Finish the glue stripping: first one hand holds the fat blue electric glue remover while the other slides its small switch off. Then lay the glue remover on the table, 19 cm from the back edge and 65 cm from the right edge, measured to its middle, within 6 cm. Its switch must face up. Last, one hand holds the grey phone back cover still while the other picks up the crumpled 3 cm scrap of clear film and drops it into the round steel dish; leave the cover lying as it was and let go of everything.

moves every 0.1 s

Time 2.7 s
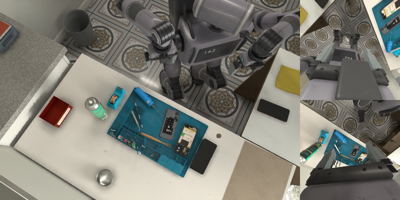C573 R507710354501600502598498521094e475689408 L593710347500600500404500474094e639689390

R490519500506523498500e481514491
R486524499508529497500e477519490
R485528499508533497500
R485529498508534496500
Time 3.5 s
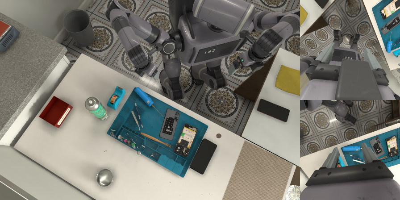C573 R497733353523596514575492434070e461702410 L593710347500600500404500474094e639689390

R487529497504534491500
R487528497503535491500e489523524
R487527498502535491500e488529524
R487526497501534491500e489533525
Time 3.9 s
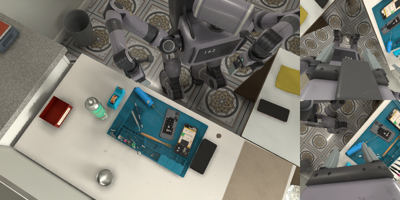C573 R492745352540591503532489406070e456713419 L593710347500600500404500474094e639689390

R488524497500535491500e491537527
R490522496498535491500e495538529
R491521496497535492500e499539530
R491519497496534492500e504540532
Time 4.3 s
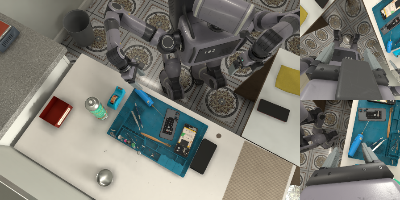C573 R487755350548585478479487403070e454729432 L593710347500600500404500474094e639689390

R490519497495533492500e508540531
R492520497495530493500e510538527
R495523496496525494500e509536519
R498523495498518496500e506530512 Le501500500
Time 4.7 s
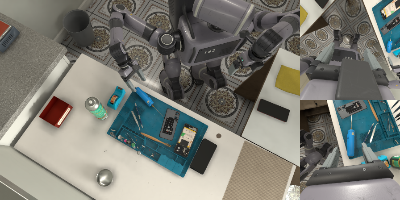C573 R484764349541578453438485423070e457746443 L593710347500600500404500474094e639689390

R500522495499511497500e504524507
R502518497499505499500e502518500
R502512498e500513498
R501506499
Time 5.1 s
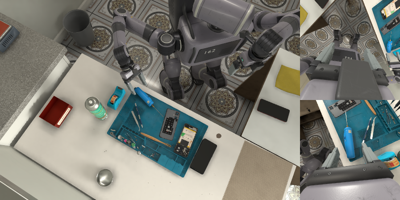C573 R485772347538576447430486430070e458754444 L593710347500600500404500474094e639690390

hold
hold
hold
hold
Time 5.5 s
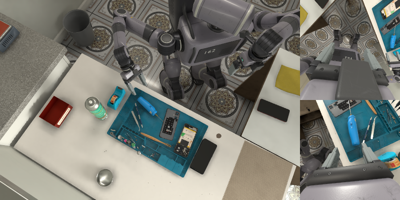C573 R485773347538576448431486429070e458754444 L593710347500600500404500474094e639689390

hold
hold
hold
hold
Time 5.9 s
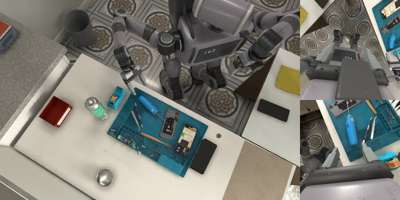C573 R485773347538576448431486429070e458754444 L593710347500600500404500474094e639689390

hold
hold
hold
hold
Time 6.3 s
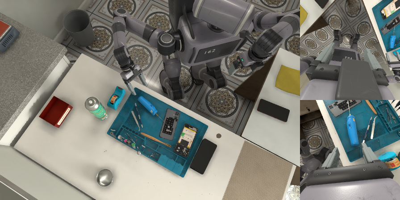C573 R485773347538576448431486429070e458754444 L593710347500600500404500474094e639689390

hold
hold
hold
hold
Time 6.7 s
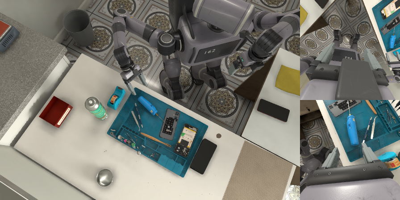C573 R485773347538576448431486429070e458754444 L593710347500600500404500474094e639689390

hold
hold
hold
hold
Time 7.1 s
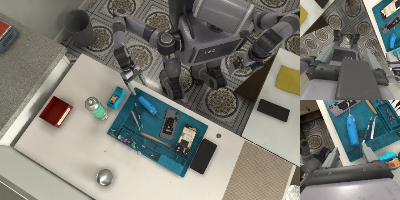C573 R485773347538576448431486429070e458754444 L593710347500600500404500474094e639689390

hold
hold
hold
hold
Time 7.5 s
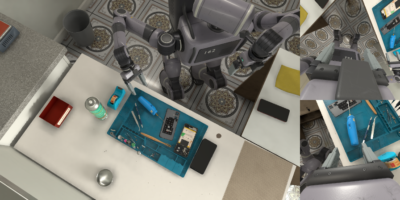C573 R485773347538576448431486429070e458754444 L593710347500600500404500474094e639689390

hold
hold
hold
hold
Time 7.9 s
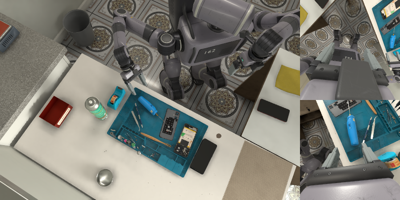C573 R485773347538576448431486429070e458754444 L593710347500600500404500474094e639689390

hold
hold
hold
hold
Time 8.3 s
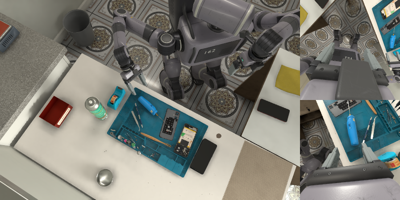C573 R485773347538576448431486429070e458754444 L593710347500600500404500474094e639689390

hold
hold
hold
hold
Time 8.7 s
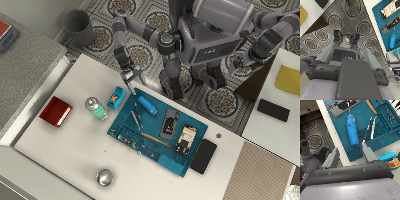C573 R485773347538576448431486429070e458754444 L593710347500600500404500474094e639689390

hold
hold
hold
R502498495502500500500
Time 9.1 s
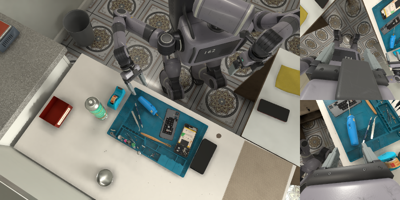C573 R485773347538576448431486429070e458754444 L593710347500600500404500474094e639689390

R504497490504500499500
R507496484506500499500
R509496479508501499500
R511499475509501499500
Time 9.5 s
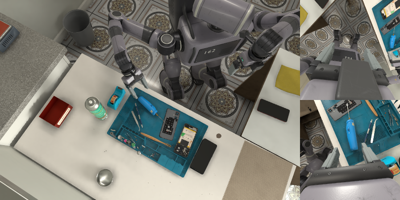C573 R488771341538580454430493429070e452748434 L593710347500600500404500474094e639689390

R511503476509500498500
R509505482507500498500
R506505488504500499500
R503502494502500500500
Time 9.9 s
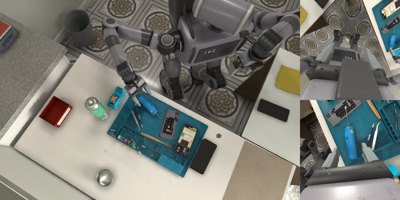C573 R492773333540584463430502429070e447743420 L593710347500600500404500474094e639689390

hold
hold
hold
hold
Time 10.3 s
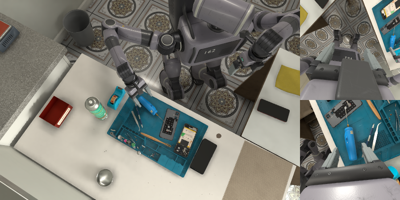C573 R492773332540584464430502429070e447743419 L593710347500600500404500474094e639689390

hold
hold
hold
hold
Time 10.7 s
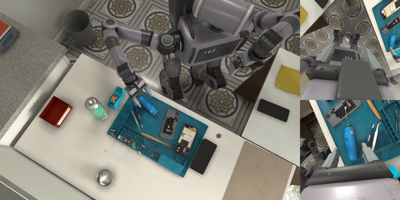C573 R492773332540584464430502429070e447743419 L593710347500600500404500474094e639689390

hold
hold
hold
hold
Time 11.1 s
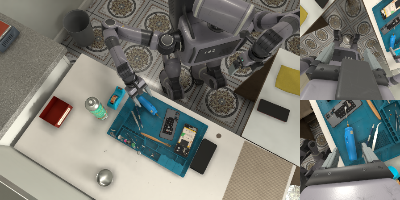C573 R492773332540584464430502429070e447743419 L593710347500600500404500474094e639689390

hold
hold
R499504499499500501482
R498508499497500502500
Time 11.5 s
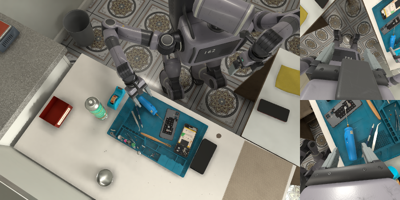C573 R492773332539584463430501429070e447743419 L593710347500600500404500474094e639689390

R498512500497500503500e501504508
R499516500497500503500
R500517499
R500515500
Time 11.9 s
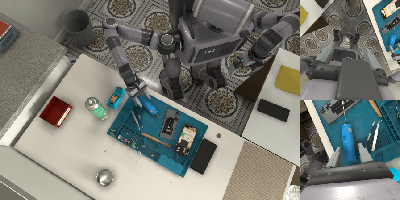C573 R491780332536584460430496429052e447744422 L593710347500600500404500474094e639689390

R500511500
R500507500
R499504500
hold
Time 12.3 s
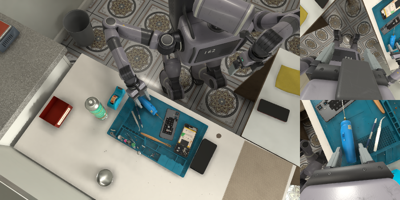C573 R491783332536584460430496429052e448743422 L593710347500600500404500474094e639689390

hold
R500499500499500500460
R500500500499500500460
R500500500500500500460
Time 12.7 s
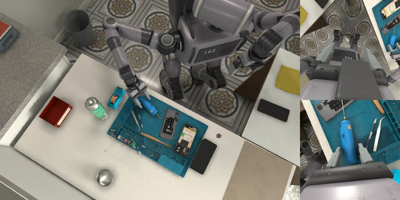C573 R491783332536584459430496429052e448743423 L593710347500600500404500474094e639689390

hold
R500500500500501500465
hold
R500500500500500500500
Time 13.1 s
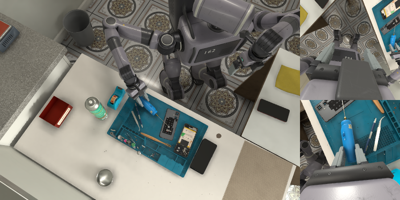C573 R491783332536584459430496429033e448743423 L593710347500600500404500474094e639689390

hold
hold
hold
hold
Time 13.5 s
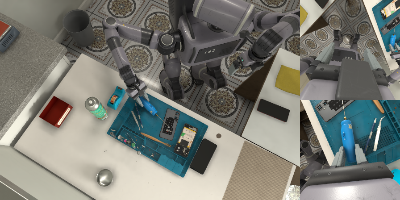C573 R491783332536584459430496429033e448743423 L593710347500600500404500474094e639689390

hold
hold
hold
hold
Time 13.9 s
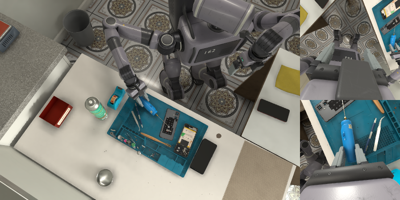C573 R491783332536584459430496429033e448743423 L593710347500600500404500474094e639689390

hold
hold
hold
hold
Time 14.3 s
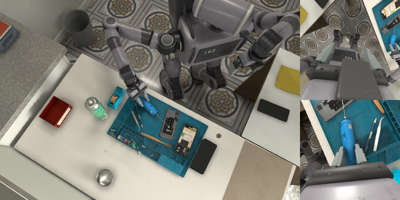C573 R491783332536584459430496429033e448743423 L593710347500600500404500474094e639689390

hold
hold
hold
hold
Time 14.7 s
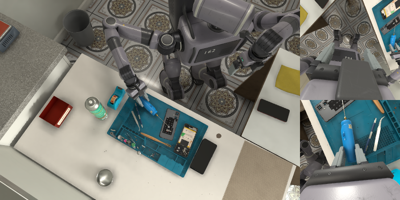C573 R491783332536584459430496429033e448743423 L593710347500600500404500474094e639689390

hold
hold
hold
hold
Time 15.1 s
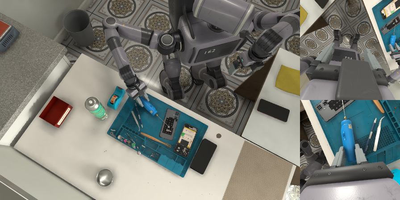C573 R491783332536584459430496429033e448743423 L593710347500600500404500474094e639689390

hold
hold
hold
hold
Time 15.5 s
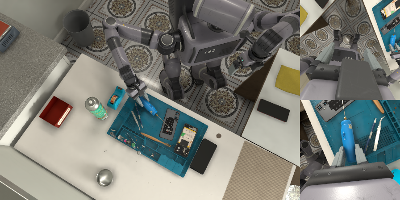C573 R491783332536584459430496429033e448743423 L593710347500600500404500474094e639689390

hold
hold
hold
R500496500 L498504496498502500460
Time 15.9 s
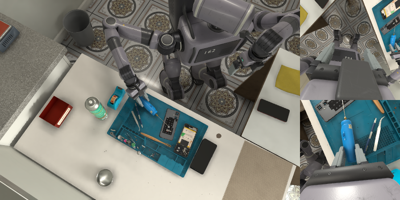C573 R491783332536584459430496429033e448743423 L593710347500600500404500474094e639689390

R501491500 L495508491495504500460
R503484499500499500500 L491515483491508501460
R506479497 L487520477488511501500
R514478493500497500500 L484525472486513501460
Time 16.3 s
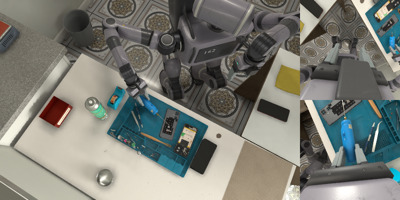C573 R492777331536584460430496428033e447743420 L589716340498599488401497484054e641690389

R523480488500495500500 L482527469484514501460
R533484483500494499500e493502456 L482528468483515501460
R540488480500493499500e494506448 L482527468483515501500
R544489478500492499500 L481527468483515502500
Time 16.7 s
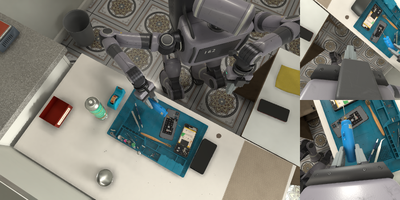C573 R505770325540584463437496423033e444744403 L581728327492594466400494507000e643694385

R544490478500491498500 L481527468483515502500e505509491
R544489478500491498500 L482526469483515501500
R544489478500492499500 L481526471484515501500
R545490477499492499500 L482524474486513501500
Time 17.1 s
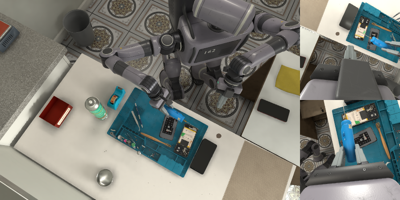C573 R524765316545584470447498415033e449747376 L573739314481583448405497530000e645698380

R544489478499492498500 L483522478489510501500
R540490481500492499500 L484519483493506501500
R535491483500493499500 L486518487
R525494487500496499500 L488515491
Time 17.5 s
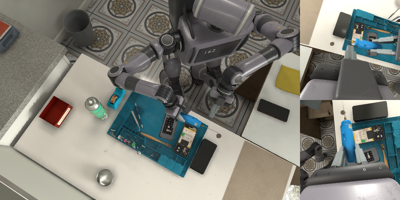C573 R542761307549584475457498410033e460749355 L566748306474577442408500540000e642703376

R514496492499498499500 L489512493499500500500
R506498497 L492509495
L495507497
hold
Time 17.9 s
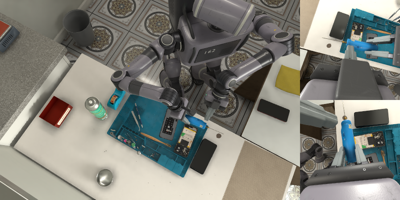C573 R546760305550583476459498409033e463749351 L563752304475577441408500540000e638706374

R500500500
Re499498500
hold
hold
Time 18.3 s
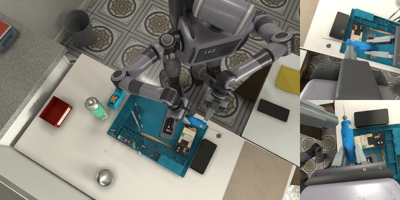C573 R546760305550583475459498409033e463749351 L563752304474577441408500540000e638706374

hold
hold
hold
hold
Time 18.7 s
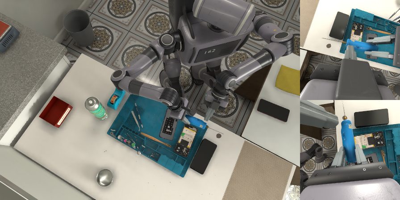C573 R546760305550583476459498409033e463749351 L563752304474577441408500540000e638706374

hold
hold
hold
hold
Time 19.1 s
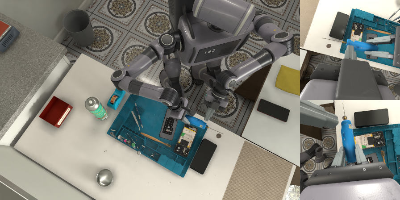C573 R546760305550583476459498409033e463749351 L563752304474577441408500540000e638706374

hold
hold
hold
Le502504497
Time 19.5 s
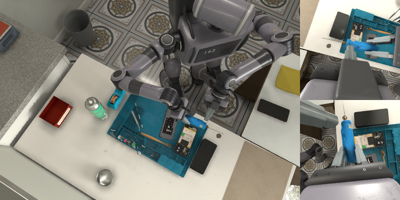C573 R546760305550583476459498409033e463749351 L563752304474577441408500540000e638706374

Le506513491
L500501500e508521487
Le507524486
Le505524487
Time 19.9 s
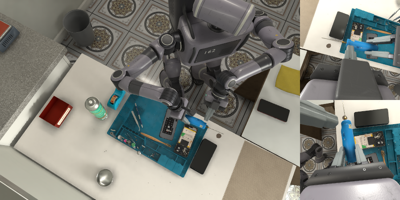C573 R546761305550583476459498409033e463749351 L563752304474577441408500540000e641713369

L499501499e502520490
L498503498e499511495
L497503498e496504498
L497503498
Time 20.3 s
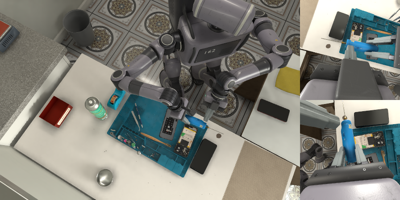C573 R546760305550583476459498409033e463749351 L562753303474576441408500540000e641719366

L497503498
L497503498
L497503498
L496504498
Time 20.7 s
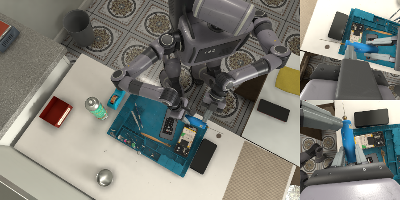C573 R546760305550583475459498409033e463749351 L561754302474576441408500540000e639720366

L496504498
L497503498
L497503497
L497503497
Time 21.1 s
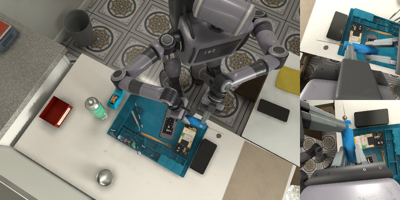C573 R546760305550583475459498409033e463749351 L559756301474576441408500540000e638721366

L497503498
L500499501
hold
hold
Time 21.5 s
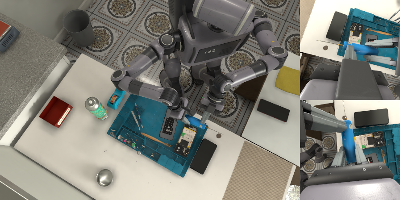C573 R546760305550583475459498409033e463749351 L559756301474576441408500540000e637721366

hold
hold
hold
L497500501
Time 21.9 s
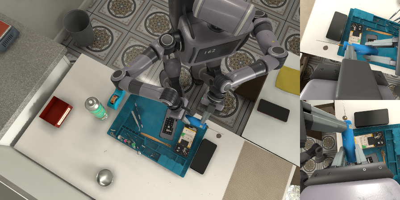C573 R546760305550583476459498409033e463749351 L559756301474576441408500540000e637721366

L495500502
L494499503
L495499502
L494500503
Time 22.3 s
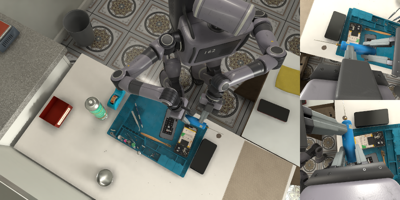C573 R546760305550583475459498409033e463749351 L557756302474576441408500540000e635720366

L495499503
L498497504
L501493506
L505488508
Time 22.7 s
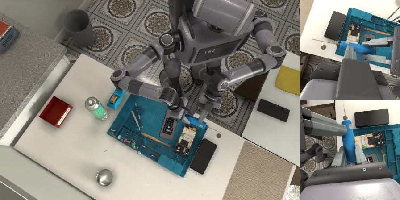C573 R546760305551583476460498409033e463749352 L556755303475576441408500539000e635720366

L509485510
L511487507
L508491505
L504496502
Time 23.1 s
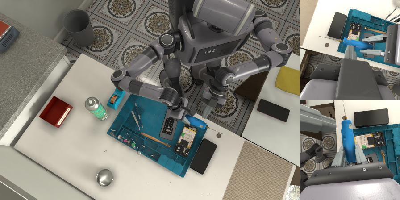C573 R546760305550583476459498409033e463749351 L560749306474576441408500540000e640716368

hold
L500500500
hold
R499500499500501500500
R496501494500505500500
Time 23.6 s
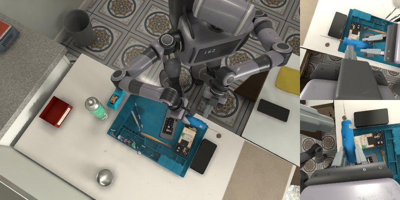C573 R546761305550583475458498409033e463749351 L560749307474576441408500540000e640716368

R491502487500510500500
R483504477500518499500
R477507468500525499500
R472508462500530499500
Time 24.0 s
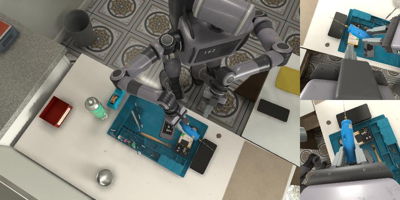C573 R538763294541583462433499426033e462749353 L560749307474576441408500540000e640716368

R469508458500533499500
R467509457500535500500
R466509458499535500500
R466509459499535500500
